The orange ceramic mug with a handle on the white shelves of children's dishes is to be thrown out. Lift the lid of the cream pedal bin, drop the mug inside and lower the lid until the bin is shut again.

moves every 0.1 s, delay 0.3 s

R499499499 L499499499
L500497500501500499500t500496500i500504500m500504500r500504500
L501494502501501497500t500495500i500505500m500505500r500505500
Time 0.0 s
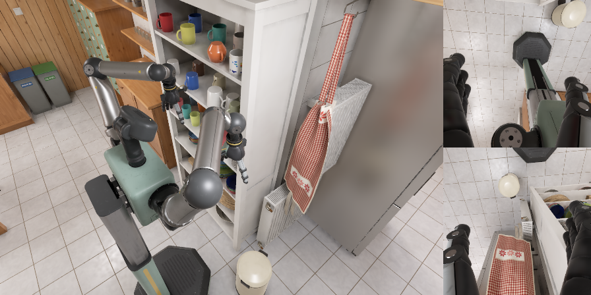C544 R505690417500600500440500580126t500425645i523574647m500574647r477574647e481626345 L433690511500600501561501421126t500576645i523426647m500426647r477426647e357626507

L503489505502502494500t500495500i500505500m500505500r500505500
L504483508504503491500t500497500i500501500m500501500r500501500e486500491
L506478511505504488500t500492502i500504501m500504501r500504501e482501490
L508475513506505486500t500500499i500501500m500501500r500501500
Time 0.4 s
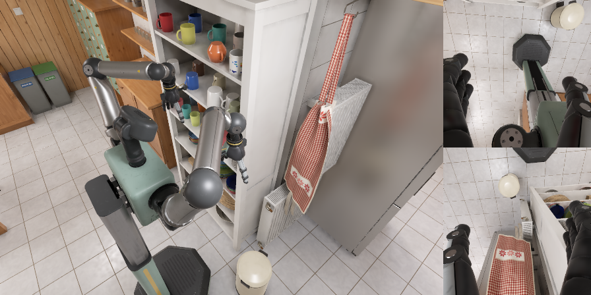C544 R505690417500600500440500580126t500425645i523574647m500574647r477574647e481626345 L434687512505600503560499420122t500571645i523431647m500431647r477431647e355626507

L509473514506505485500t500499500
R499500500 L510472516507505484500t500491502i500505501m500505501r500505501
L511471516507505484500t500501500i500500499m500500499r500500499
L510471516506505484500t500495501i500502500m500502500r500502500
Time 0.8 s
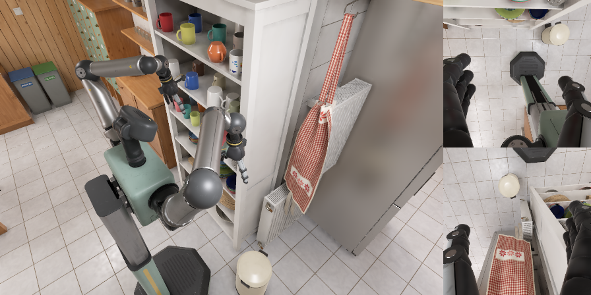C544 R505690417500600500440500580126t500425645i523574647m500574647r477574647e481626345 L438678517521597509554496416117t500567646i523433647m500433647r477433647e349627504

L510471515507506484500t500504498i500498499m500498499r500498499
L510472515507506484500
L510471515506505483500
L511472515506505483500
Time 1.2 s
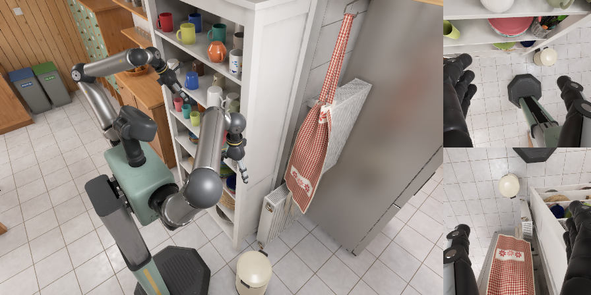C544 R505691418500600500440500580126t500425645i523574647m500574647r477574647e481626345 L444664525547587515544492411112t500565646i523435647m500435647r477435647e339633507

L511472516507505484500
L511472516507505484500e493518517
L511471515506506483500
L511472515506506483500
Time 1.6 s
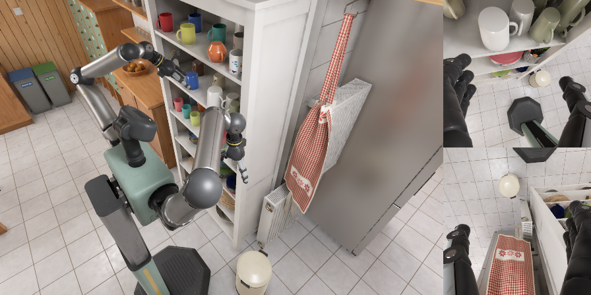C544 R505690418500600500440500580126t500425645i523574647m500574647r477574647e481626345 L449652533568571518534491407117t500568645i523434647m500434647r477434647e334640513

L511472515506505484500
L511472515506505484500
L511473514507505484500
L510473514507505484500
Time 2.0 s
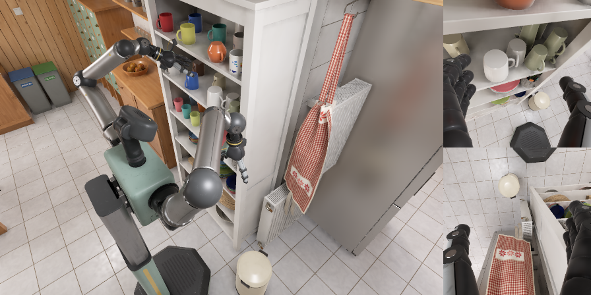C544 R505690418500600500440500580126t500425645i523574647m500574647r477574647e481626345 L455639540584551517524492403117t500568645i523434647m500434647r477434647e332647520

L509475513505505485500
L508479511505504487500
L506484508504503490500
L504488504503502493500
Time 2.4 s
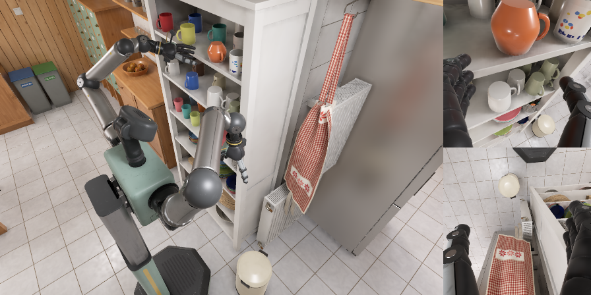C544 R505690418500600500440500580126t500425645i523574647m500574647r477574647e481626345 L459628546594532514516497401117t500568645i523434647m500434647r477434647e332652524

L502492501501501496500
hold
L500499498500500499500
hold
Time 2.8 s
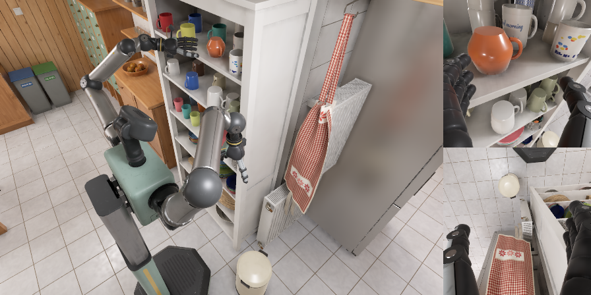C544 R505690418500600500440500580126t500425645i523574647m500574647r477574647e481626345 L462622550598519511512500401117t500568645i523434647m500434647r477434647e332656528

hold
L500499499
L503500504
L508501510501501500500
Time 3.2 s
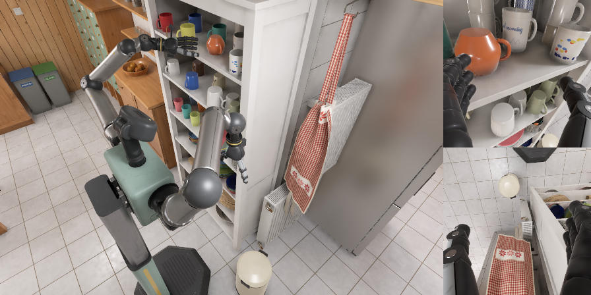C544 R505690418500600500440500580126t500425645i523574647m500574647r477574647e481626345 L462622550598518511511499401117t500568645i523434647m500434647r477434647e333657528

L514502519501502499500
L520502527
L525504532500501499500e523494511
L527504531500502498500
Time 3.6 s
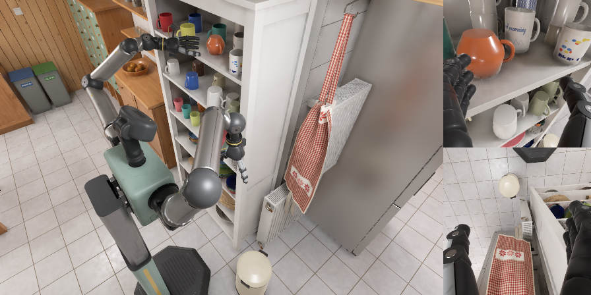C544 R505690418500600500440500580126t500425645i523574647m500574647r477574647e481626345 L465622554598518510510500401117t500568645i523434647m500434647r477434647e334656529

L526504526501502498500
L524503520501502498500
L519502512
L514500507t500497500i500502500m500502500r500502500
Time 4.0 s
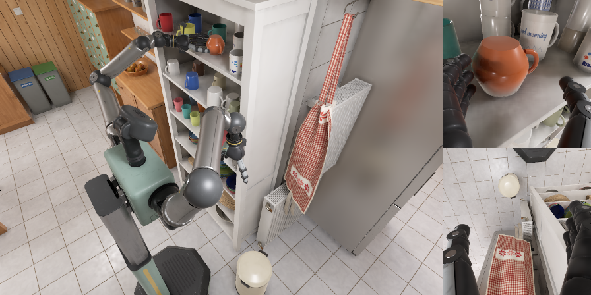C544 R505691418500600500440500580126t500425645i523574647m500574647r477574647e481626345 L478624569598516507507500400117t500568645i523434647m500434647r477434647e346653534

L510499503501500499500i500501500m500501500r500501500
L506500501t500491502i500504501m500504501r500504501
L503500500500500499500t500499500i500501500m500501500r500501500
Lt500499500i500501500m500501500r500501500
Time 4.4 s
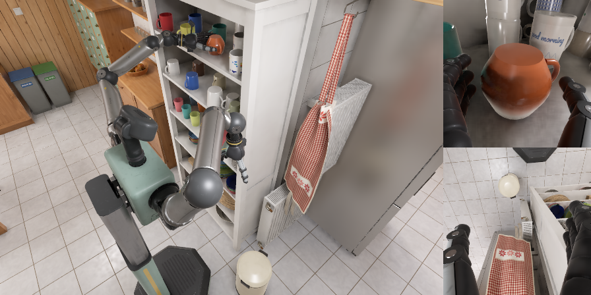C544 R505690418500600500440500580126t500425645i523574647m500574647r477574647e481626345 L485625573599515505505500400115t500567645i523434647m500434647r477434647e351651535

Lt500491502i500506501m500506501r500506501
Lt500501500i500501500m500501500r500501500
Lt500499500i500503500m500503500r500503500
Lt500500498i500503499m500503499r500503499
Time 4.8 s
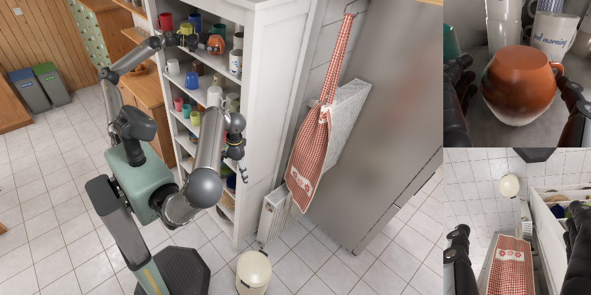C544 R505690418500600500440500580126t500425645i523574647m500574647r477574647e481626345 L486625574599514505505500400110t500564645i523436647m500436647r477436647e353651535

Lt500498499
Li500504500m500504500r500504500
Lt500497500i500505500m500505500r500505500
Lt500497500i500505500m500505500r500505500
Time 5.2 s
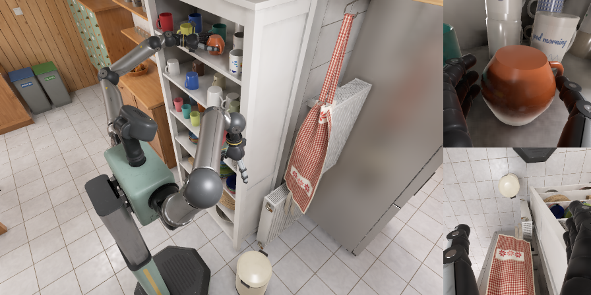C544 R505690418500600500440500580126t500425645i523574647m500574647r477574647e481626345 L486625574599514505505500400100t500560645i523442647m500442647r477442647e353651535

Lt500497500i500505500m500505500r500505500
Lt500497500i500505500m500505500r500505500
Lt500497500i500505500m500505500r500505500
Lt500496500i500505500m500505500r500505500
Lt500496500i500505500m500501500r500505500
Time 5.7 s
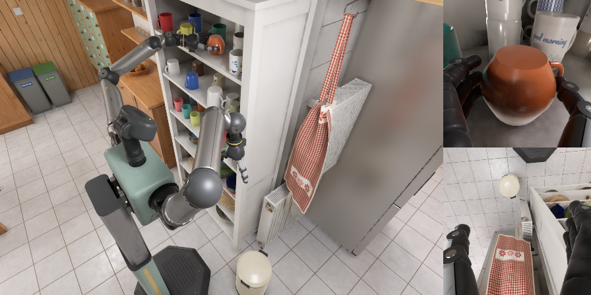C544 R505690418500600500440500580126t500425645i523574647m500574647r477574647e481626345 L486625574599514505505500400093t500558645i523447647m500447647r477447647e353651535

Lt500495500i500505500r500505500
Lt500501500i500505500m500499500r500505500
Lt500501500i500505500r500501500
Li500505500
Li500505500
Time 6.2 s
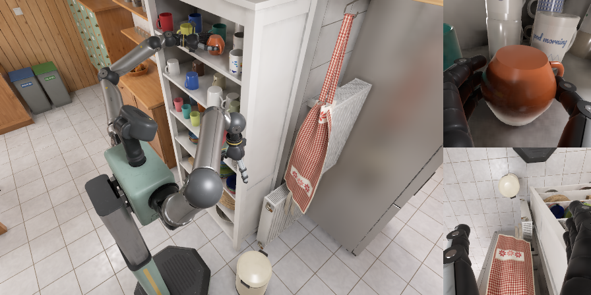C544 R505690418500600500440500580126t500425645i523574647m500574647r477574647e481626345 L486625574599514505505500400088t500555645i523454647m500449647r477453647e353651535

Li500505500
Lt500490500i500503500m500503500r500503500
Lt500475499i500509499m500511500r500511500
Lt500462495i500516498m500518500r500518499
Lt500459493i500520497m500521499r500522498
Li500522497m500523499r500523498
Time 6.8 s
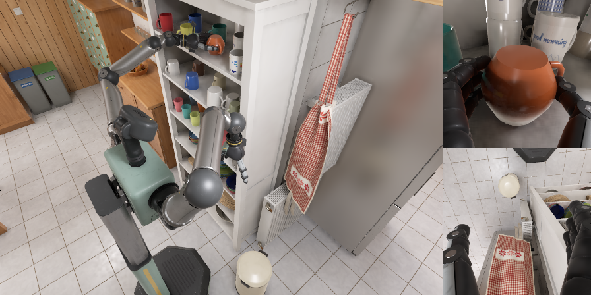C544 R505690418500600500440500580126t500425645i523574647m500574647r477574647e481626345 L486625574599514505505500400088t500555645i523459647m500449646r477453647e353651535

Li500522496r500524497
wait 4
L498498497
L498497497
hold
hold
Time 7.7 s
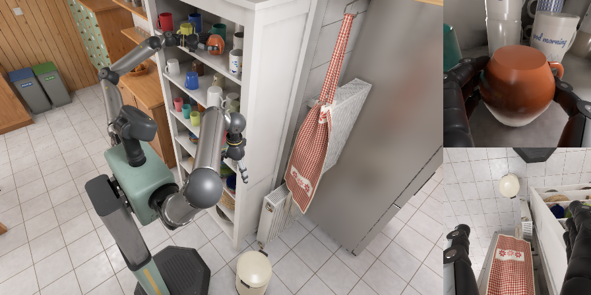C544 R505690418500600500440500580126t500425645i523574647m500574647r477574647e481626345 L486625574599514505505500400083t500551644i523459646m500450646r477454647e353651535

L499498497
hold
Ri500504499r500504499
Ri500512494r500512494
Ri500518490r500518490
Ri500519489r500519489
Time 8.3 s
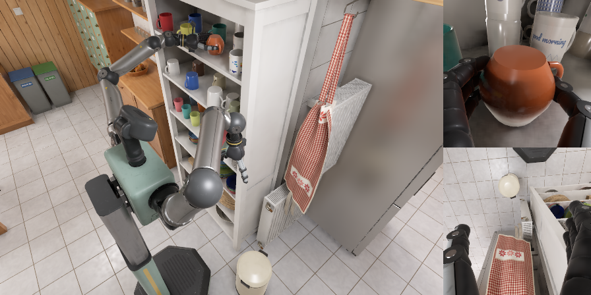C544 R505690418500600500440500580126t500425645i523574647m500574647r477574647e481626345 L486625574599514505505500400083t500551644i523459646m500450646r477454647e353651535

Ri500515491r500515491
Ri500511492r500511492
Ri500508494r500508494
hold
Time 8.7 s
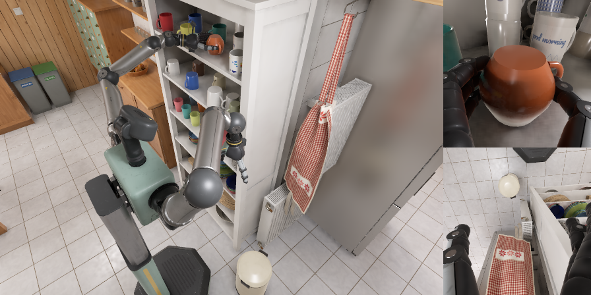C544 R505690418500600500440500580126t500425645i523593637m500574647r477593637e481626345 L486625574599514505505500400083t500551644i523459646m500450646r477454647e353651535

Rt500501500m500499500
R501502495501500500500t500505500m500496500 L498496497
R504505492502499500500t500508500m500492500e500504492 L497494495
R507508489503499500500t500510500m500490500e498505487 L493491492
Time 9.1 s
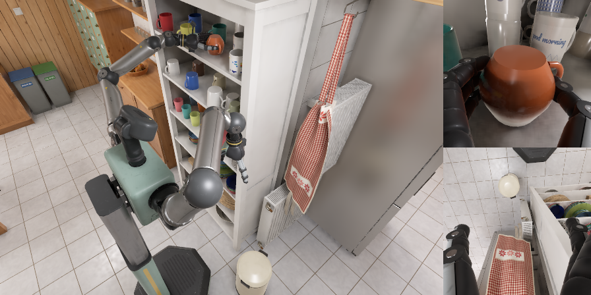C544 R505690418500600500440500580126t500424645i523601631m500574647r477601631e481626345 L486625574599514505505500400083t500551644i523459646m500450646r477454647e353651535

R508511486503499500500t500511500m500489500e501509484 L488488488
R510514483504498500500t500509500m500491500 L480488482
R513516481505498499500t500507500m500496500e507517476 L473490475
R515519479506497499500t500502500m500498500e502517473 L466492470
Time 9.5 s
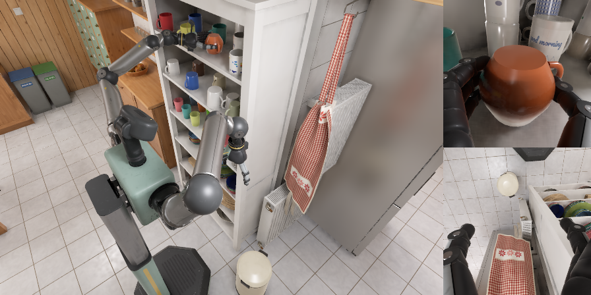C544 R508694414500600504438497579110t500435645i523602629m500563647r477602629e481628339 L483622572599514505505500400083t500551644i523459646m500450646r477454647e351650534

R516522477507497500500t500507502i500497503m500481501r500497503e504521471 L462496467
R517523477507497499500t500496499i500501500m500499499r500501500e504523472 L463501465499501499500
R519524478507497499500t500500499m500501499e502523474 L467507464498502497500
R520525480506497499500t500500499i500501499r500501499e503525476 L476517466498505495500
